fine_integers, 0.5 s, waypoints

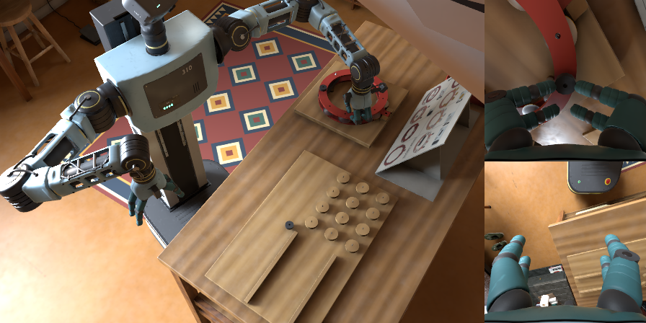R 355 -240 214, 0 0 -100, 0 100 0, 112, tips 19 -66 131, 19 66 131, -19 66 131, -19 -66 131. L 411 483 53, -1 1 -100, 90 -43 -1, 21, tips 19 19 108, 19 -18 108, -19 -15 106, -19 15 106. Base. Camera 1030 -386 1248, -49 31 -81, 62 78 -7
35534,-24044,21395,8,-31402,25,11170,1857,-6588,13114,1857,6571,13121,-1857,6571,13121,-1857,-6575,13119,41098,48270,5336,-26461,-16701,52,2075,1864,1855,10822,1857,-1841,10834,-1857,-1510,10625,-1857,1494,10632,0,0,0

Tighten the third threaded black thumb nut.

35518,-24053,21397,7,-31415,5,11170,1857,-6583,13116,1857,6567,13122,-1857,6567,13122,-1857,-6567,13122,40097,49965,5322,-31352,-571,-42,575,1863,1526,10650,1857,-1333,10634,-1857,-1382,10650,-1857,1366,10657,-13,-12,1
